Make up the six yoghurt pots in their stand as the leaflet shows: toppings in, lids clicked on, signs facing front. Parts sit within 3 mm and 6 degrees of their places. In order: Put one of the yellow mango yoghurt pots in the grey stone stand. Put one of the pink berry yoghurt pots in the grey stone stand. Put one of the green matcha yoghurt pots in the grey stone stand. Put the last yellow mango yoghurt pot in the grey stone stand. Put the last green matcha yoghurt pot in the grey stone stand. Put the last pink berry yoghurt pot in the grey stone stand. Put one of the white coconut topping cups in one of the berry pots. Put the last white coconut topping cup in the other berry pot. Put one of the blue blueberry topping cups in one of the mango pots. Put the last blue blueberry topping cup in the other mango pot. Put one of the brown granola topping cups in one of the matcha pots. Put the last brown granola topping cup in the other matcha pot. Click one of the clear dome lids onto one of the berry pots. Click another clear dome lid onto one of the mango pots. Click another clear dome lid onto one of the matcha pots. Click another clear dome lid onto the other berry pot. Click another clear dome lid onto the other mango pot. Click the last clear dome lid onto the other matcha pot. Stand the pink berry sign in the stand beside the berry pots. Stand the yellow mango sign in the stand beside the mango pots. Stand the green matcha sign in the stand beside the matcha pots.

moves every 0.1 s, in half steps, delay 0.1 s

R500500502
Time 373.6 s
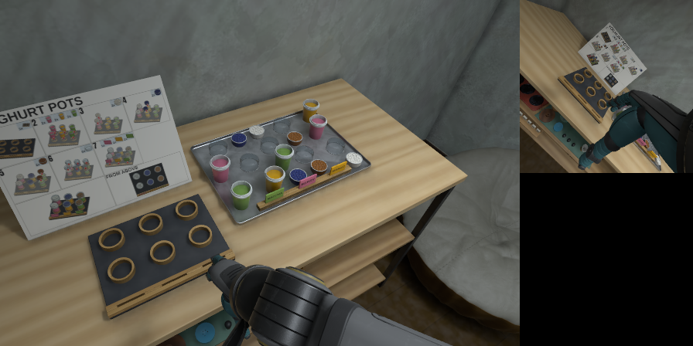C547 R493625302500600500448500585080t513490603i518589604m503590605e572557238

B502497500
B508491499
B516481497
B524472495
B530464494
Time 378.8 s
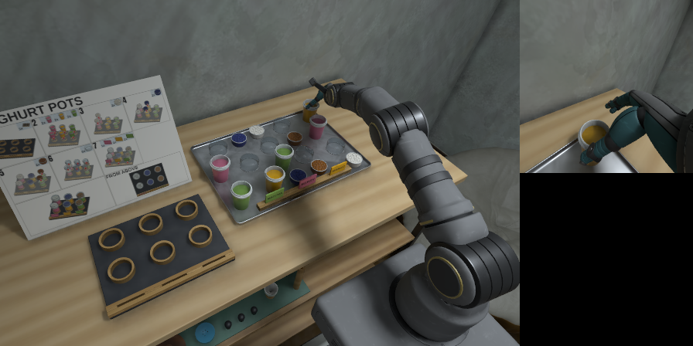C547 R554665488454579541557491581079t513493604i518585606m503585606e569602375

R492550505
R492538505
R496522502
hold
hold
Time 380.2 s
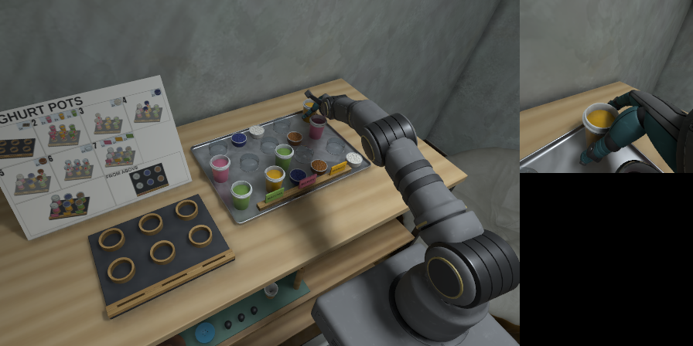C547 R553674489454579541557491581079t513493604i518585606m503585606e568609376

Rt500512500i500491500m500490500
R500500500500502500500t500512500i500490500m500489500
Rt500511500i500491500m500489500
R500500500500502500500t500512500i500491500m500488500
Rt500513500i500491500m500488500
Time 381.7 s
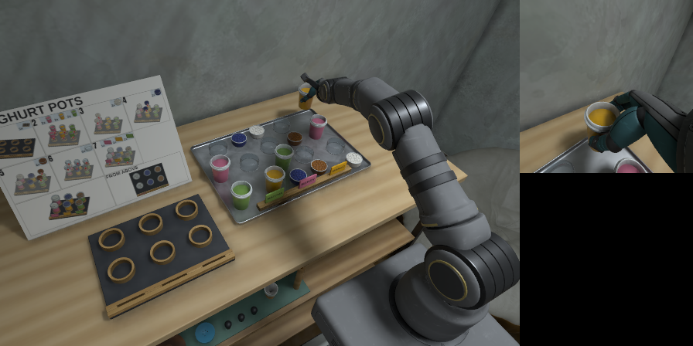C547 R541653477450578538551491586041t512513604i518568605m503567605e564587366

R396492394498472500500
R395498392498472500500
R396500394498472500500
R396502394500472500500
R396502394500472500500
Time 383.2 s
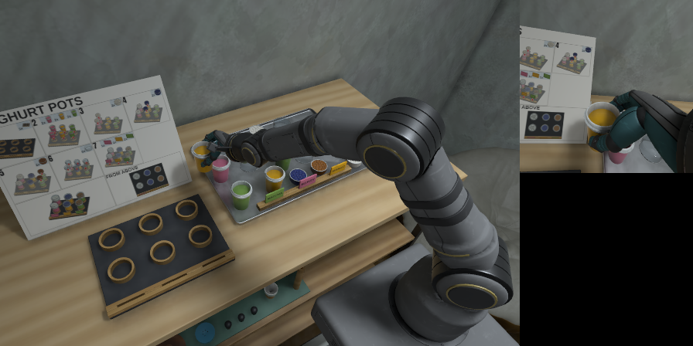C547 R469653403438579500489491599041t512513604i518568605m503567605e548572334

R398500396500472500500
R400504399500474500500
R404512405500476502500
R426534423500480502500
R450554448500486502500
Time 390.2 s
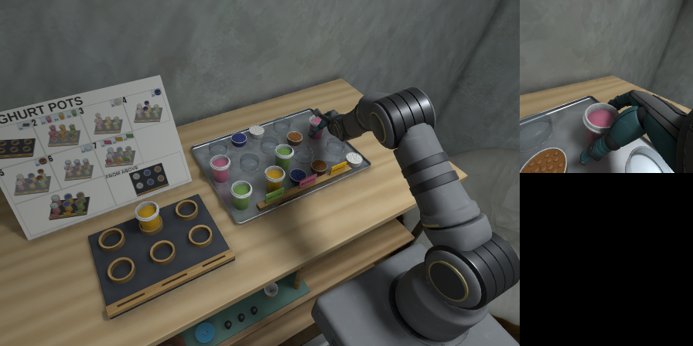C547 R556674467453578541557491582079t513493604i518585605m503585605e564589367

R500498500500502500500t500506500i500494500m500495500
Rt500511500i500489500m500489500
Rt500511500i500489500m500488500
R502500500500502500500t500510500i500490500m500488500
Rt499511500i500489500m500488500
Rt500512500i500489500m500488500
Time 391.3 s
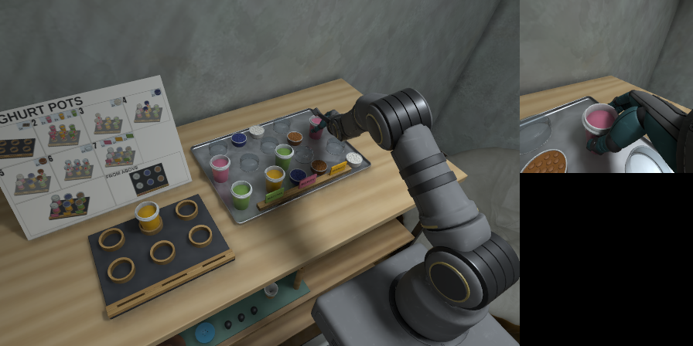C547 R556672467454578542559491580043t512510605i518566606m503566605e563587365

R462418475500492500500t502517497i499487498m500493499
R432422455500484500500
R405438439500478500500
R386462427500474498500m501494499
R380478423500472500500
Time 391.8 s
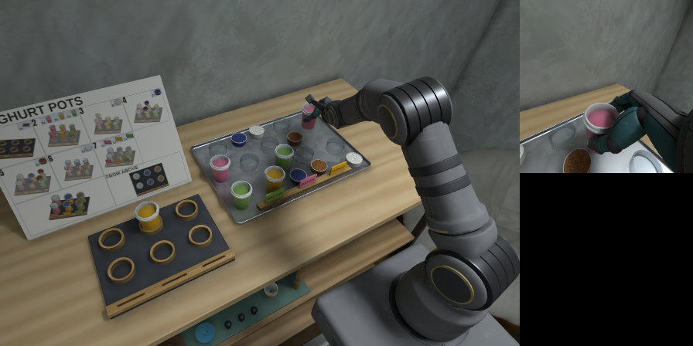C547 R542656458450578537550491586041t512511604i517566605m503564605e560575354

R376488421500472500500
R376490421500472500500
R376492421500472500500
R376492421498472500500
R376492421498472500500
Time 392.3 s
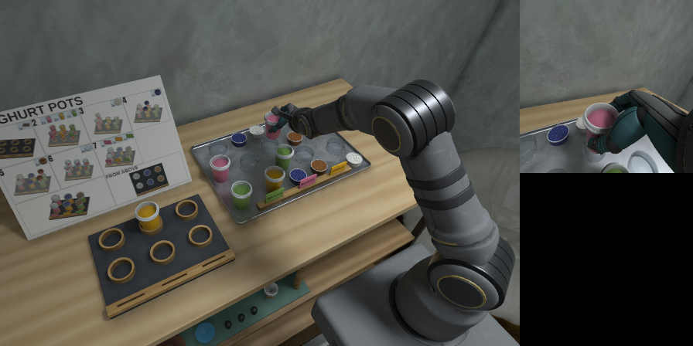C547 R512654439443578525530491595041t512511604i517566605m503564605e554572343

R375490419500472500500
R379492417500472500500
R381490417500472500500
R381490415500472502500
R383492413500472500500
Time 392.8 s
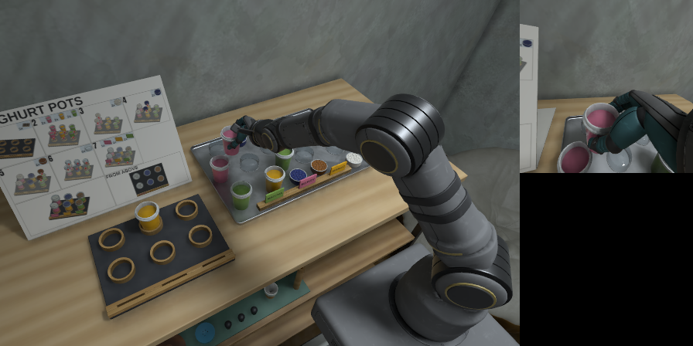C547 R483652419439579512507491599041t512511604i517566605m503564605e547573334

R385492409500472500500
R388490406500472500500
R390490404500472502500
R392490402500472502500
R394492400498472500500
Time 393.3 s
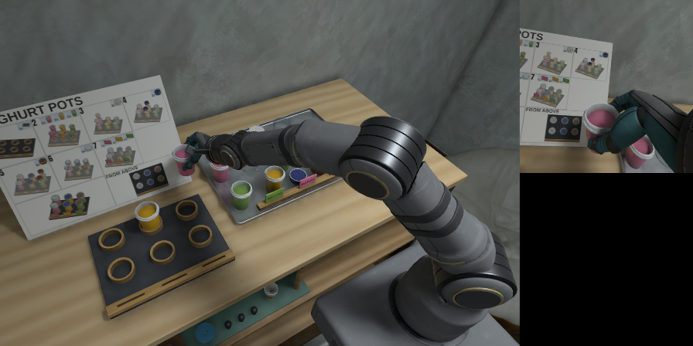C547 R456650397438579498485491598041t513511604i517566605m503564605e540578327

R396492398498472500500
R396492398500472500500
R398494400500472502500
R402506403500474502500
R411522411500476502500
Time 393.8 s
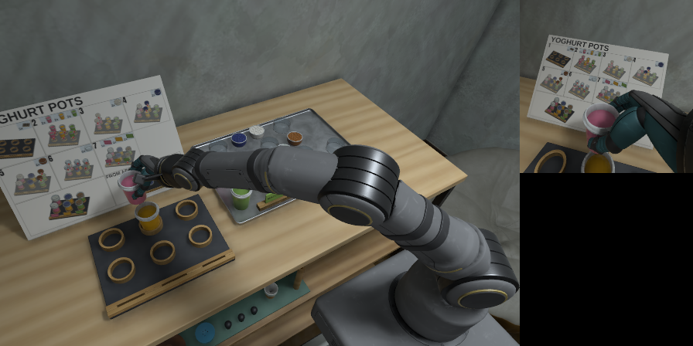C547 R431649372441579484463491593041t513511604i517566605m503564605e533586322

R437552439500484500500
R467576466
R491574491498496502500
R500554498
R502528504
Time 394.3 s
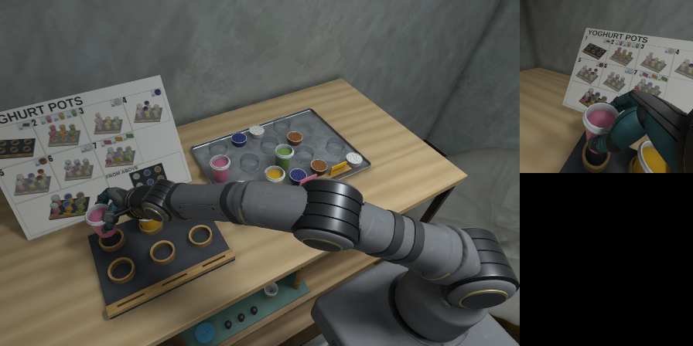C547 R420663361442579478454491588041t513511604i517566605m503564605e527598322

hold
hold
hold
R502508502498500498500
R502518504496500498500
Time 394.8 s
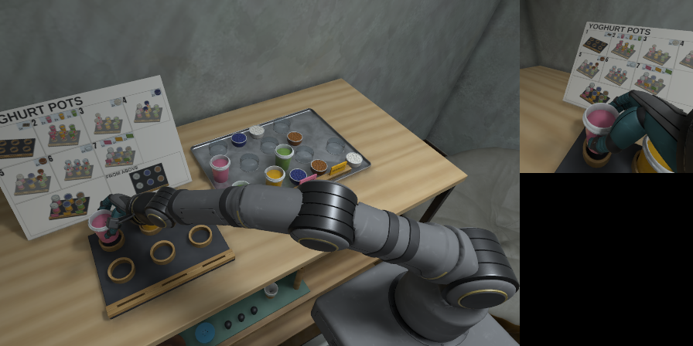C547 R420666361442579477454492588041t513511604i517566605m503564605e527599323

R502526504
R502526502
R502526502
R502522502
R500512502
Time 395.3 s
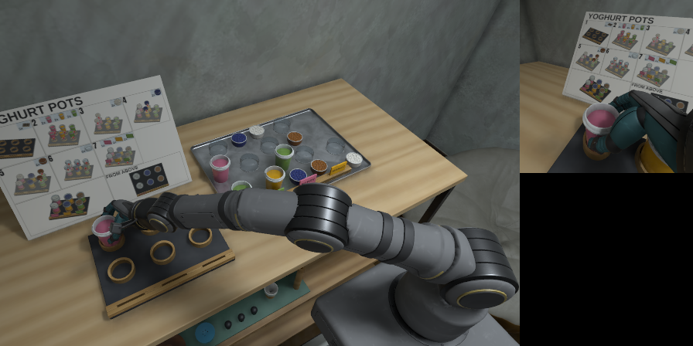C547 R420672361443578476454493588041t513511604i517566605m503564605e526603324

hold
R502504500500500498500
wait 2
Rt501513498i500491499m500496499
R502504500500502500500t500505500i500497500m500499500
Rt500499500i500501500m500501500
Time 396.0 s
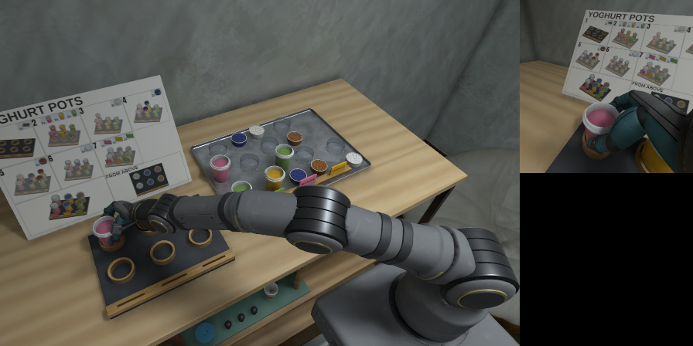C547 R420672361443579477454493589042t513510604i518566605m504564605e525604324

Rt500499500i500501500
Rt500498500i500502500m500502500
R502496502500502500500t500498500i500502500m500503500
R508482503t500495500i500506500m500507500
R517466509500504500500t500490500i500510500m500512500
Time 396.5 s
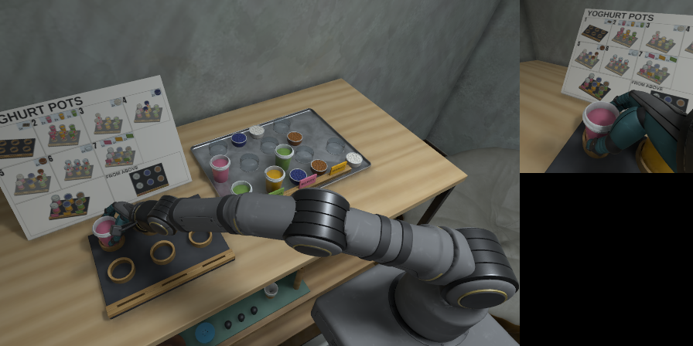C547 R420672361443579477455493589047t513508604i518569605m503568605e525604323

R540452521500506500500t500486500i500515500m500516500
R563444537500510500500i500512500m500513500
R593450555500516500500
R612462568500522500500
R624476577500526500500
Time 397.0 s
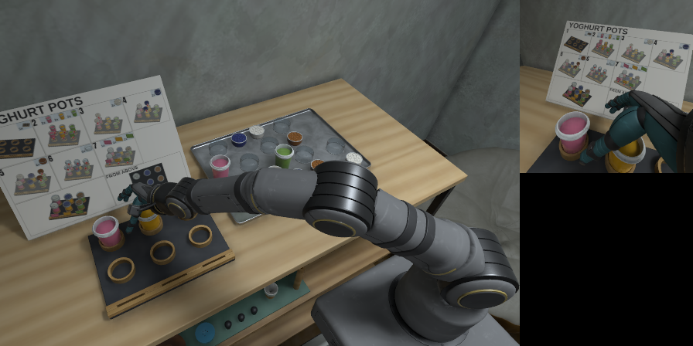C547 R436661371440578483464493593079t513493604i518585605m503585605e533586323

R627486581500526500500e544442503
R627490581500528498500e540452503
R627492581500528498500t499500500e539458507
R629492580500528498500e539462513
R629492580500528500500
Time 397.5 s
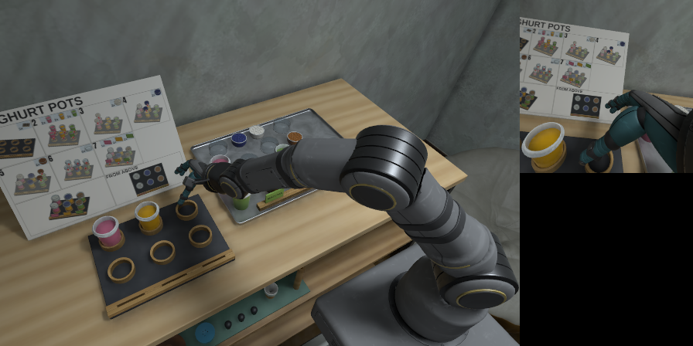C547 R465659389438578497486493599079t513493604i518585605m503585605e543574325

R629492580502526500500
R627492581502528500500
R627492581500528498500
R624492579500528498500
R626494579500526500500
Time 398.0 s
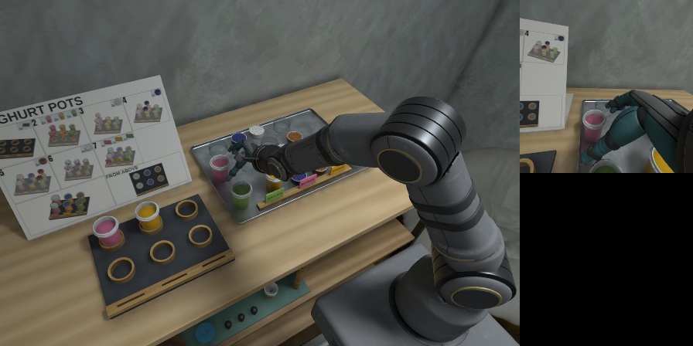C547 R494657408439578511508492599079t512493604i518585605m503585605e553568331

R624494579502526500500
R622494579500526500500
R618496575500526498500
R605508564500524500500e512506529
R584520552502520500500
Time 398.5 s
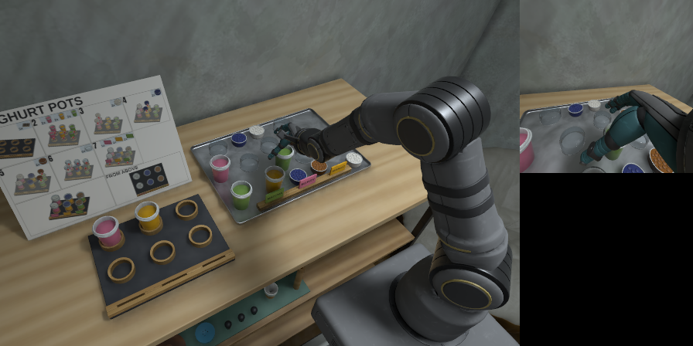C547 R522656426443578524528491596079t512493604i518585605m503585605e560566338

R551532532
R523536516
R504526504
hold
hold
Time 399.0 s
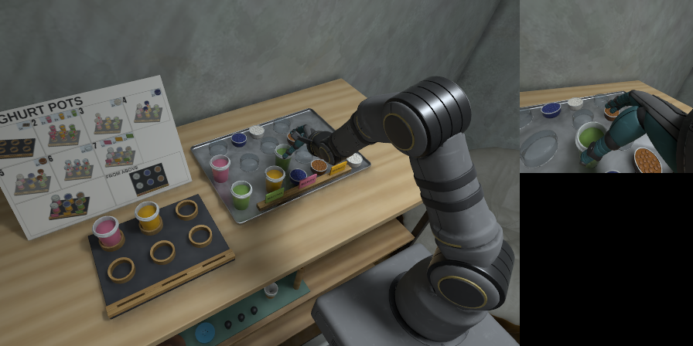C547 R529662430444578527532491594079t512493604i518585605m503585605e558570343

hold
R498512498
R494526496498500500500
R490542499
R488550501
R490546503
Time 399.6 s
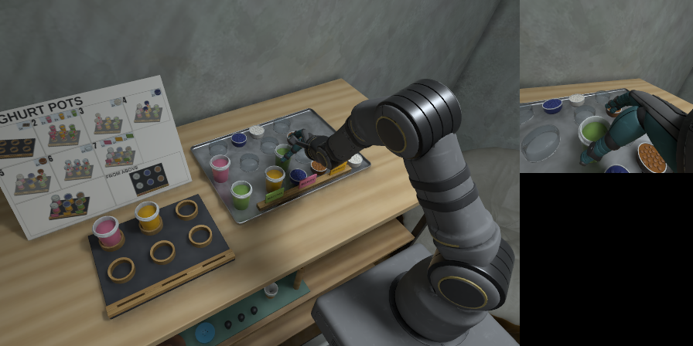C547 R527668430444578526532491594079t512493604i518585605m503585605e554574345

R492536503
R496520502
hold
hold
hold
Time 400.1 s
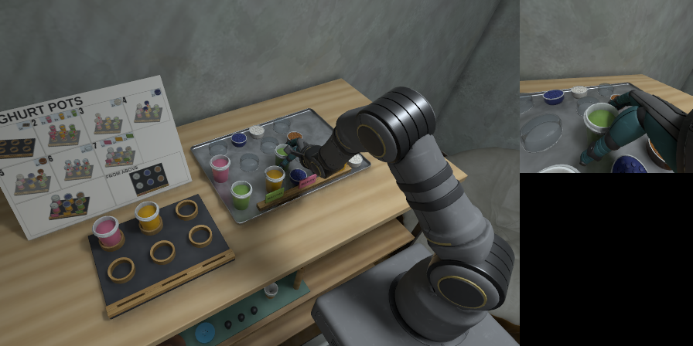C547 R526674430444579526532491594079t512493604i518585605m503585605e552577348

Rt500506500i500495500m500495500
R500498502500502500500t500511500i500489500m500489500
Rt500511500i500489500m500488500
Rt500510500i500490500m500488500
Rt500511500i500490500m500488500
R502500500500502500500t500512500i500490500m500488500
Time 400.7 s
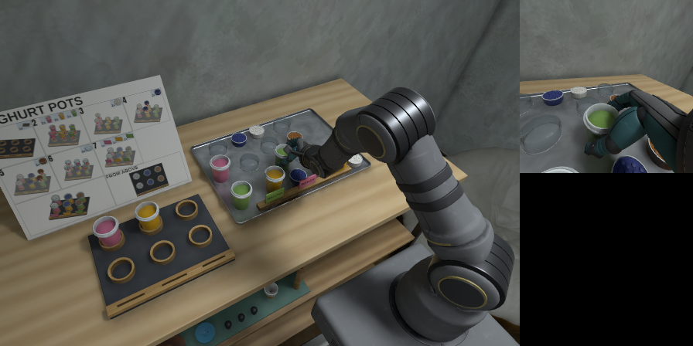C547 R526674430444578527533491594052t513506605i518571606m503571605e551577347

Rt500510500i500489500m500488500
R500498500t500502499i500498499m500500499
R500482500t501509499i500496499m500500499
R498460498t501517497i499493498m500499498
R489428491500498500500m500496499
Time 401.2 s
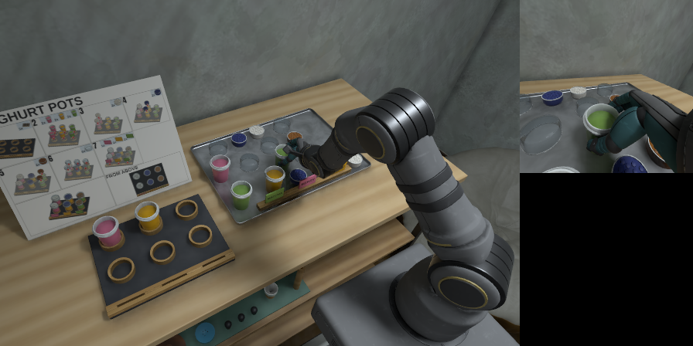C547 R526672430445579527534491594043t512510605i518566605m503566605e552575346

R472408480500492500500t502518498i499489499m500493499
R441406460500484500500i500488499m500492499
R415420440500476500500
R392450424500470500500
R381476419500468500500
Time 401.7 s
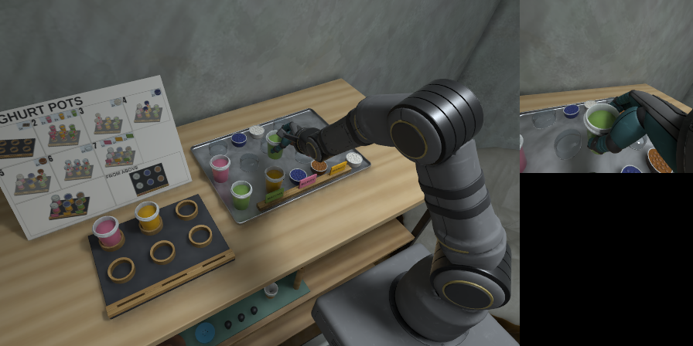C547 R514653421442579521523491597041t512510605i518565605m503564605e558565333

R375494415500466500500e475506468
R375500415500466500500
R375502415500466500500
R375502415500468502500
R379504417500468502500
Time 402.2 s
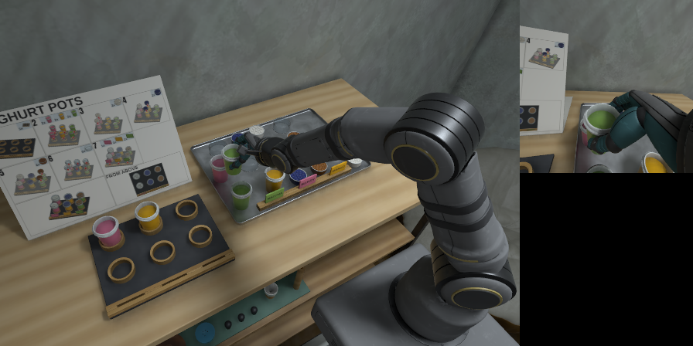C547 R484652401439579505497491600041t512510605i518565605m503564605e552567327

R386512421500468500500
R409534437500474500500
R434556455498482500500
R466560477498490502500
R489550493
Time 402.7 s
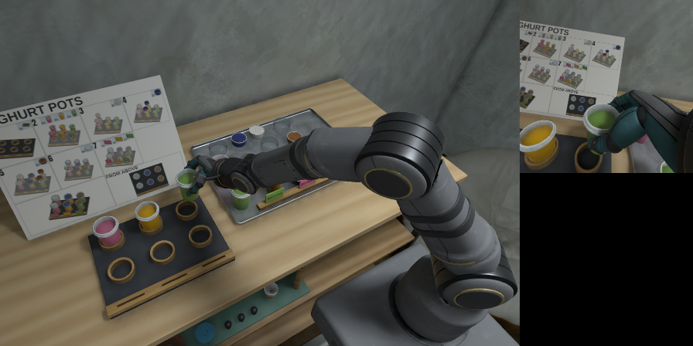C547 R462660385439579492477491597041t513510605i518565605m503564605e543575327

R502528500
hold
hold
hold
hold
hold
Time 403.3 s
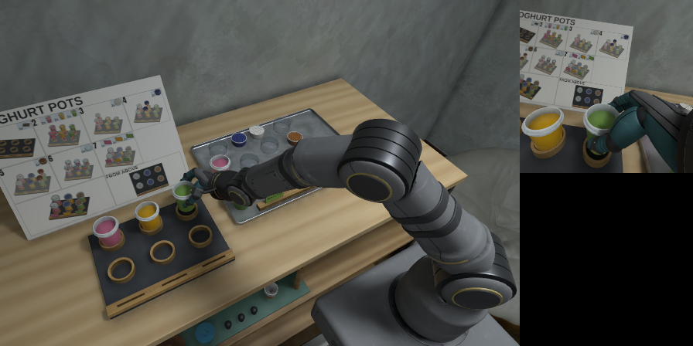C547 R461665384439578492476491597041t512510605i518565605m503564605e541577328

R500508504498500498500
R500516504494500498500
R500524504
R502526502
R502526502
R502522500
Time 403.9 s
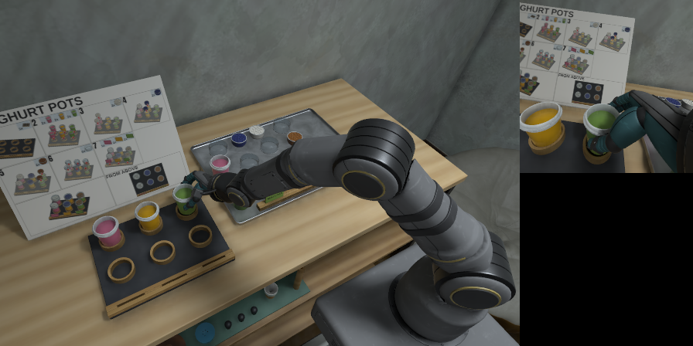C547 R461670385439579489476494597041t513510605i518565605m503564605e540580331

R502514502
Rt501519497i499490498m501495499
hold
hold
Rt500509499i500495499m500497499
R500502500500502500500t500499500i501500500m499500500
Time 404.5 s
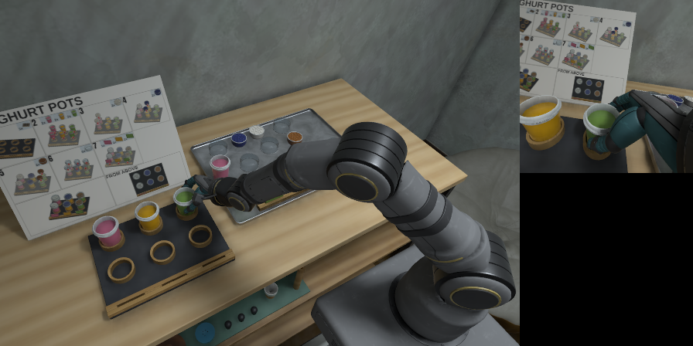C547 R461672385439578490475494597041t513510605i518565605m504564605e539581332

Ri500501500m500501500
Rt500499500i500502500m500502500
R502500502500502500500t500498500i500502500m500502500
R504496502t500497500i500503500m500503500
R510484503500502500500t500493500i500509500m500509500
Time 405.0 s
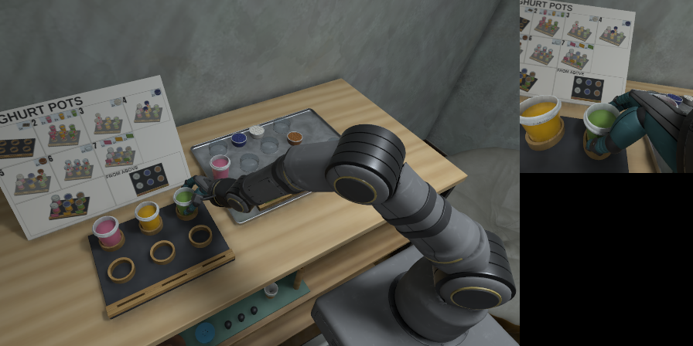C547 R461672385439579491477494597048t513507605i518568605m504567605e538581330

R518468505500506500500t500489500i500513500m500514500
R541450513500514500500t500487499i500513500m500516500
R564444517500526500500t500491500i500510500e526460448
R584448526500538500500e521466430
R594460529500546500500e510480419
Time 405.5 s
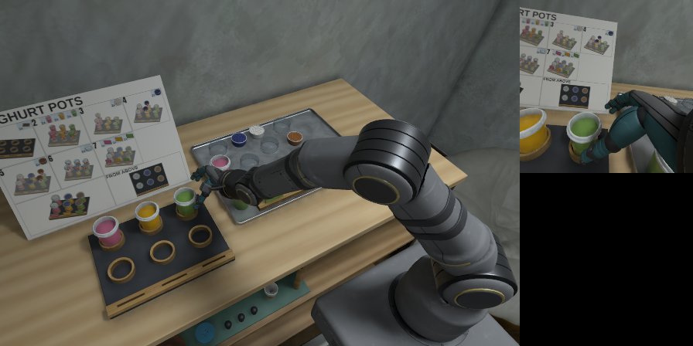C547 R472662388438579500492494599079t513493604i518585605m503585605e543573322

R599474532502550500500
R597482533502550498500
R597486533502550498500
R595488535502550500500
R595488535502552500500
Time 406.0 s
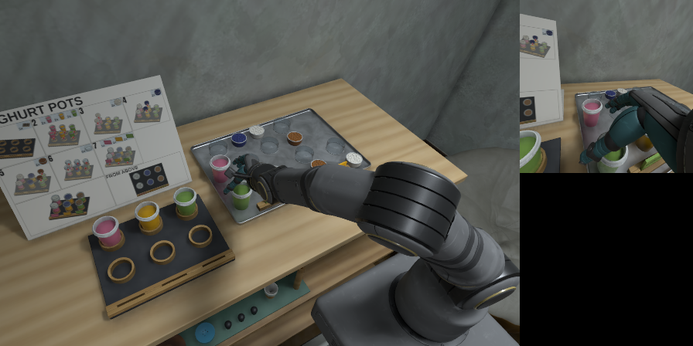C547 R495658396443579524530493595079t513493604i518585605m503585605e542576304

R593490533504552500500
R589490531504550498500
R585492532504548498500
R577504530502542498500
R564516525502534500500
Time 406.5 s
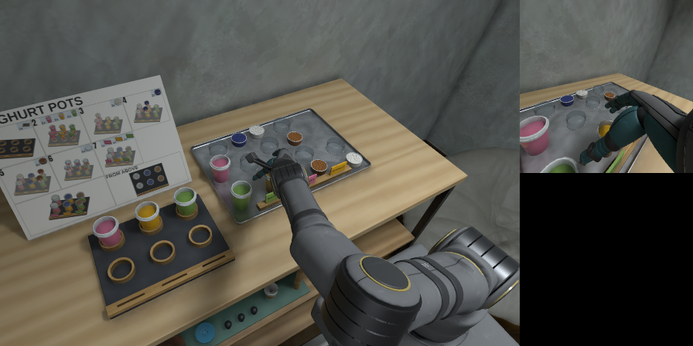C547 R515657403457579545564492576079t513493604i518585605m503585605e533598288

R541530517502522500500
R519534509
R504526502
hold
R502502502
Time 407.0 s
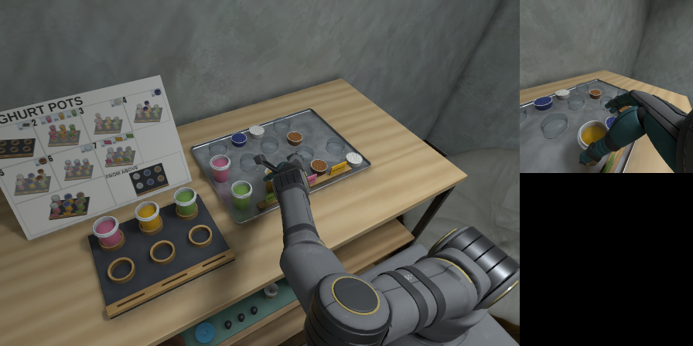C547 R520662405462578549571491570079t513493604i518585605m503585605e530605289

R502500502
hold
R500502502
R500512502498500500500
R498524504
R497540508
R495548510
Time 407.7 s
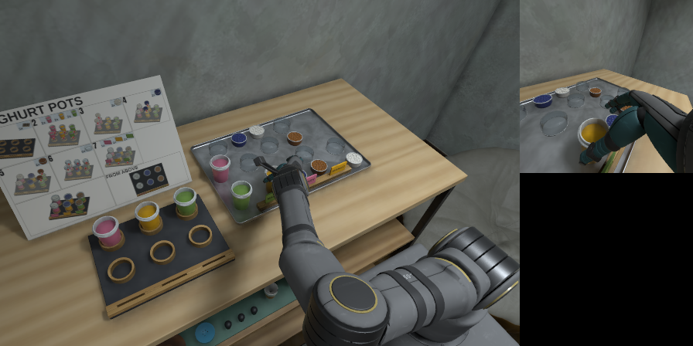C547 R520665406462579549571491570079t513493604i518585605m503585605e529607290

R495546510
R497536508
R498520504
R500508502
hold
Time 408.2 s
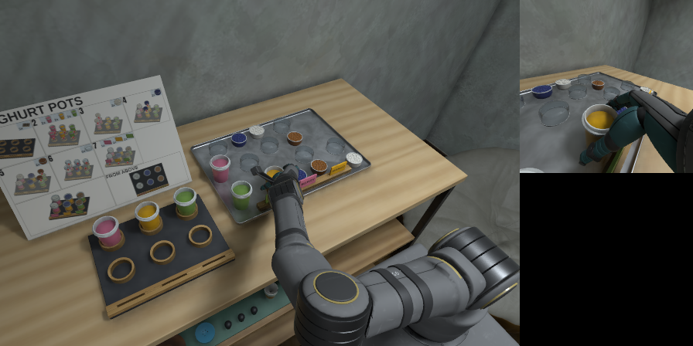C547 R519674407462579549571491570079t513493604i518585605m503585605e527611293

hold
Rt500507500i500494500m500495500
Rt500512500i500489500m500489500
Rt499512500i500489500m500488500
R500500502500502500500t499511500i500490500m500488500
Rt500512500i500489500m500488500
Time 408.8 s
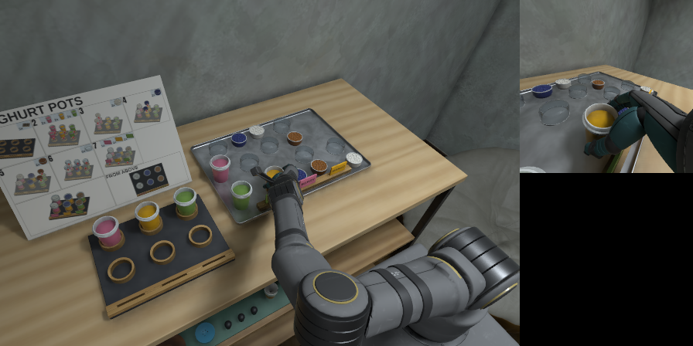C547 R519674407462579549571491570057t513504605i518574606m504574605e527611293

Rt500513500i500489500m500488500
R502498502500502500500t500499500i500489500m500489500
R502496502t500504499i499498499m500501499
R500482502t501513498i499496499m500501499
R500460500t502522497i499495499m500501499
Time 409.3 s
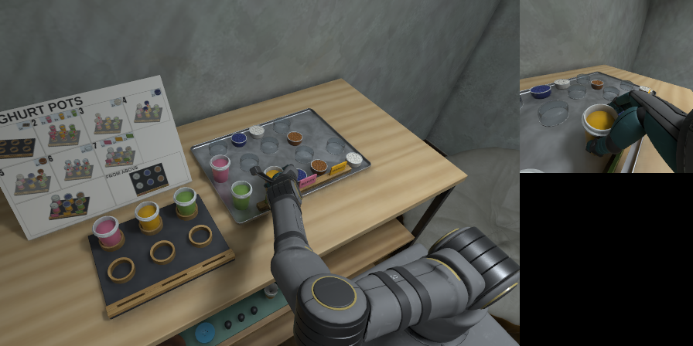C547 R519673407463579549572491569044t512508605i518565606m503564605e527612292

R498428498500498500500t502518498i500492499m500497499
R490404495500494500500t502517497i500488498m500493498
R469404482500484500500i500487498
R441418466500472500500m500493499
R420450446500460502500t501517497
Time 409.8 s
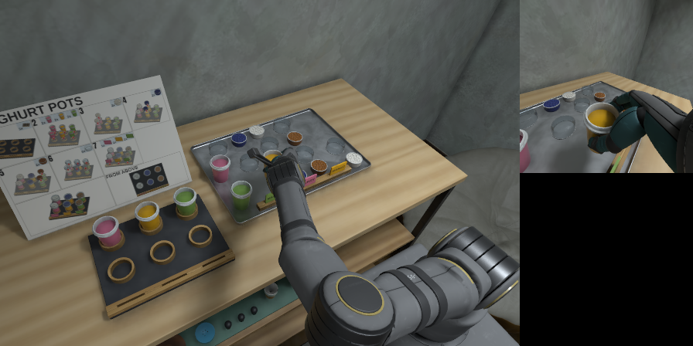C547 R515656405460579547567491573041t513512604i518566605m503565605e530604289

R409478435500452502500
R406496427500448500500
R406500425500448500500
R406502423500448500500
R406502423500448500500
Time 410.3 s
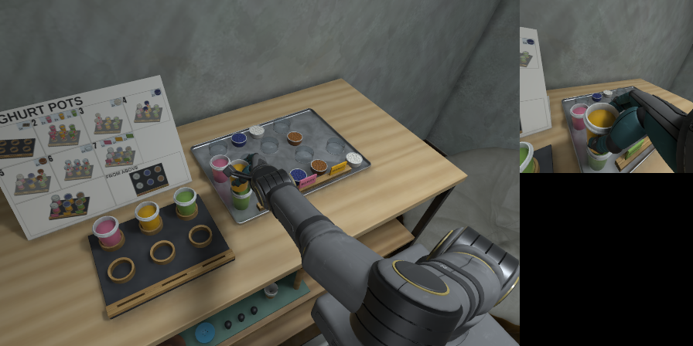C547 R490652386444579526531491595041t512511604i518566605m503565605e542584286

R406500423498448500500
R406498421498448502500
R406498421498450502500
R406500423500450502500
R406504425500450500500
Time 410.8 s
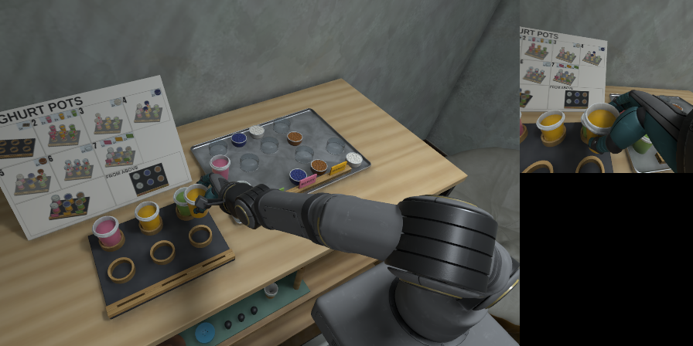C547 R468653367439579501490491599041t512511604i518566605m503565605e547572298

R410510429498452502500
R427530441498460502500
R451552458498470502500
R474560478498484500500
R491550493
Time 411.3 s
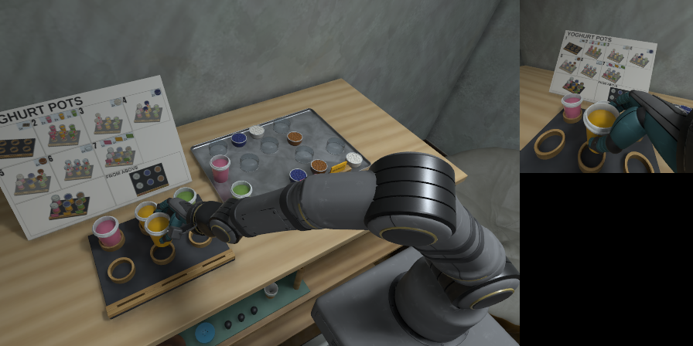C547 R452661353440579484463490592041t512511604i518566605m503565605e542574311

R500530502
R502512504
R502502502
hold
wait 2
R502508502498500498500
